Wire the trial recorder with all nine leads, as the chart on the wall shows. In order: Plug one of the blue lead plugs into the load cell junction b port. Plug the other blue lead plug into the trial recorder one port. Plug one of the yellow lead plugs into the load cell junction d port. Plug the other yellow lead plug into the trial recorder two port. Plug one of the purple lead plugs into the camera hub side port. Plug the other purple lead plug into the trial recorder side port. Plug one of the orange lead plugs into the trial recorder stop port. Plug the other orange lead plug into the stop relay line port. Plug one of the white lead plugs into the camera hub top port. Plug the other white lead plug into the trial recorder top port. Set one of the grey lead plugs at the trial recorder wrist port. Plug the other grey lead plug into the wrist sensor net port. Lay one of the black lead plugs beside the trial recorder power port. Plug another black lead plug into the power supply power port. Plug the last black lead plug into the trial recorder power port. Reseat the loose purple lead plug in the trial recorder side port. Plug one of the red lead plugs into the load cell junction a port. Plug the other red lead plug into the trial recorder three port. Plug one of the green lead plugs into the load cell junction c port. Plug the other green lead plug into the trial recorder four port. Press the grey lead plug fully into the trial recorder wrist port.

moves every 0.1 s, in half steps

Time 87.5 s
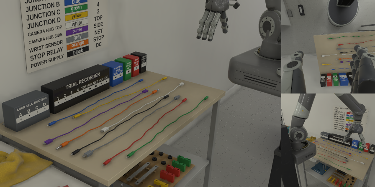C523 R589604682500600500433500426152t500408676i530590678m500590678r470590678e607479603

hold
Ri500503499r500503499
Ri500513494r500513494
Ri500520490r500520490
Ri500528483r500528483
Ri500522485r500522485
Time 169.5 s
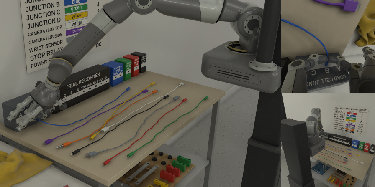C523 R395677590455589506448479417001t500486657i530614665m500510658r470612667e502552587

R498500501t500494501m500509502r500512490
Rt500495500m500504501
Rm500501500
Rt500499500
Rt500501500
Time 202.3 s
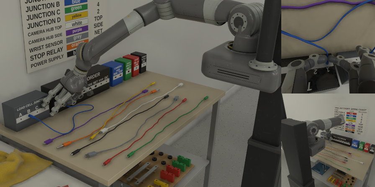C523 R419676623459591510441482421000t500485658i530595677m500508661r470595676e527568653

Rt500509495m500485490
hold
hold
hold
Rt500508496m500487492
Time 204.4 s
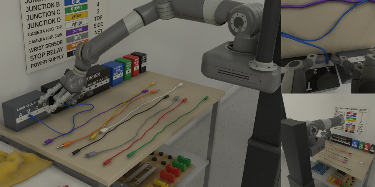C523 R419676623459591510440482422014t500480658i530622660m500517660r470625656e527569653

R515480495
R529464488
R543452479
R541456477e522458516
R531470484e513474509
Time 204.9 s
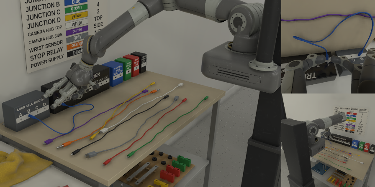C523 R427667619459590510441482422014t500480658i530622659m500517660r470625657e532559656

R516486491e505486503
Re500498500
hold
hold
R503488497500500497500
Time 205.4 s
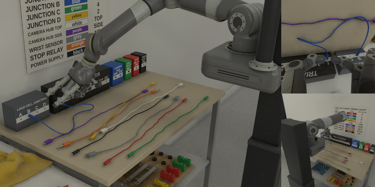C523 R429665618459591510440482422014t500480658i530622659m500517660r470625657e533558657

R509476495
R522464483500498494500
R542460472501498489500
R555466460502498487500e505458493
R563480454501496486500e501468492
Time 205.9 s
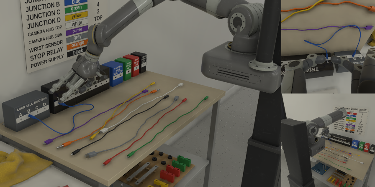C523 R436657614464593511440486421014t500480658i530622659m500517660r470625657e534548656

R566492454501496486500e498470489
R561498458501498486500e493476485
R545502466501498486500e491484487
R527502479501498489500e491494489
R512502492
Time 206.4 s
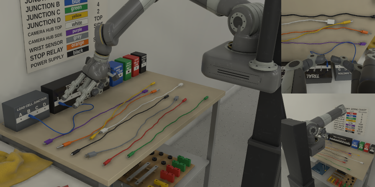C523 R451655603475596511442494419014t500480658i530622659m500517660r470625657e533542653

hold
hold
hold
hold
R500502500
R497504497498502501500
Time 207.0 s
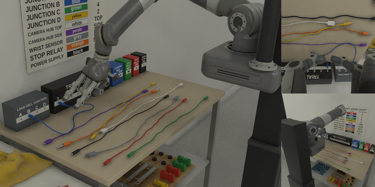C523 R452656603476597511441495419014t500480658i530622659m500517660r470625657e533543653

R493506492498502504500e492496491
R489508491500504506500e490488485
R485510486498504507500e486488481
R484514485497504508500e486488481
R481516482496504511500e482486476
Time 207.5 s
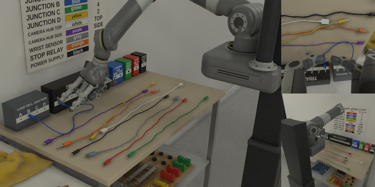C523 R448659599471595510439490422014t500480658i530622659m500517660r470625657e530540649

R479518479495504512500e481484472
R476518473492504512500e478482466
R477516470492504512500e478484466
R477514470491502513500e479480463
R478516466488500513500e479476457
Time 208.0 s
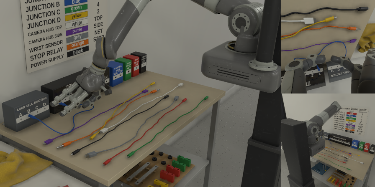C523 R441664591460592504438477425014t500480658i530622659m500517660r470625657e524536640

R480514465486500512500e479476455
R483512462485498510500e481476453
R486508459484498509500e482474449
R492504460481496506500e484472448
R493502464483494502500e485472446
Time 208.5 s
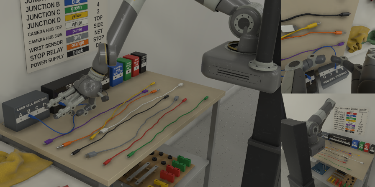C523 R437666580454588490442461429014t500480658i530622659m500517660r470625657e519529626

R495502476487492500500e487474445
R498502489492488499500e490476445
R504500499495488497500e494474447
R511498506498488494500
R515496511501488492500
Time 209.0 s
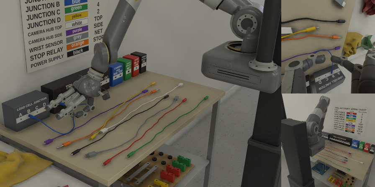C523 R438666578458588480448458425014t500480658i530622659m500517660r470625657e516522612

R517496517502490487500e497476444
R518494521504492483500e498476443
R524490527506494482500e501478449
R526488533508496482500e505478454
R526486536511498482500e505482456
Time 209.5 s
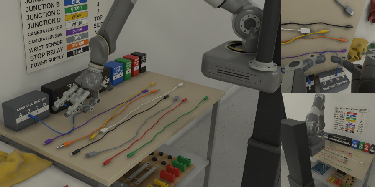C523 R444664586473595482448470420014t500480658i530622659m500517660r470625657e517516600

R526482539513500481500e506482458
R523480539513500484500
R518480540512502487500
R517480538512502487500e504490470
R514482535514502488500e504490478
